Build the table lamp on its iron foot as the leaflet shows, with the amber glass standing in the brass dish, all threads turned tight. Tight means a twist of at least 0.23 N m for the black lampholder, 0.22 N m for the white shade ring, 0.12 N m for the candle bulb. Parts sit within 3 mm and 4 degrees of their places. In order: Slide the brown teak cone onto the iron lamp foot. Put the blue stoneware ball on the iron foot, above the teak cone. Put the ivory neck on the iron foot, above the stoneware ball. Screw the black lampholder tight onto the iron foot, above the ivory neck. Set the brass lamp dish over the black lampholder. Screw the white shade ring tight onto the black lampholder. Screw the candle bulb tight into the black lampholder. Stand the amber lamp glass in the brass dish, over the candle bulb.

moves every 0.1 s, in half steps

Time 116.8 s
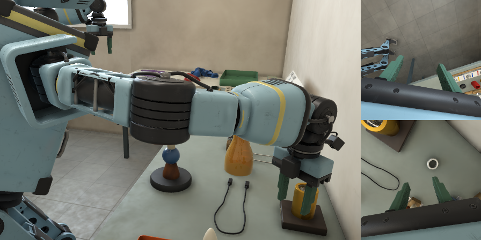C519 R568603386499600501555501416050e496537360 L410549609500600500577500564074e337517596

R543570460498496498500
R527568479
R514560491
R507540497
R502518500
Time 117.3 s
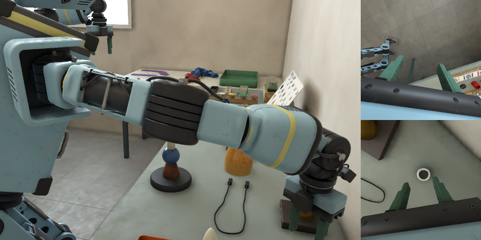C519 R573618381500600500556500417050e501540366 L410548609500600500577500564074e337517596

hold
hold
hold
R499528494500498500514
R500556488
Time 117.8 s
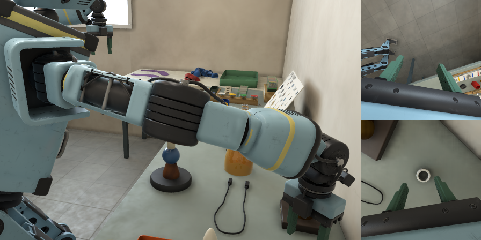C519 R573622380500600500557500418064e501540366 L410548609500600500577500564074e337517596

R500566488500500500500
R499560494
R498548498
R500538498
R500520500
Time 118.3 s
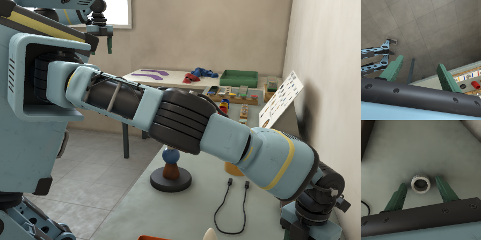C519 R573635379500600500557500418064e504546371 L410548609500600500577500564074e337517596

R500506500
R500500500
hold
R500500500500500500460
R500500500500500500460
R500500500500500500460
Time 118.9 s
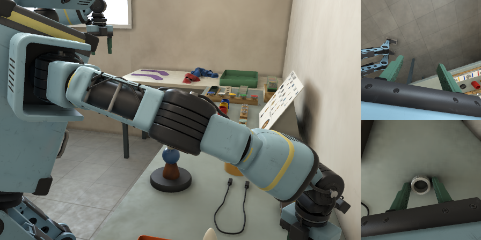C519 R573635379500600500557500418042e504546371 L410548609500600500577500564074e337517596

R500500500500500500460
R500496500500498500490
R500470500500490500490
R500440500500478500490e490472480
R500418500500458500500e483468474
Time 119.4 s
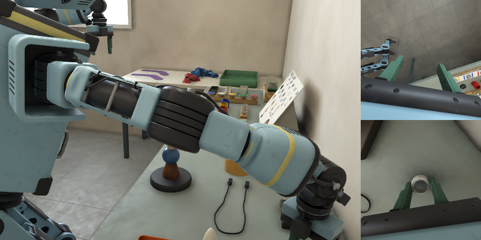C519 R573629379500600500563500423039e503543369 L410548609500600500577500564074e337517596

R498402500500440500500e481470472
R500384498500422500500
R500372498498412500500
R500366500498408498500
R497366504500408498500
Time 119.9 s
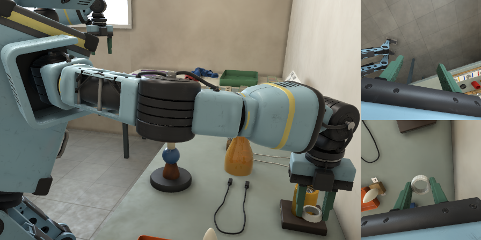C519 R573598379501600500599499483039e498536362 L410548609500600500577500564074e337517596

R484372519498408500500
R466382538498408500500
R444410564498406500500
R426444583498406502500
R415474597500406502500
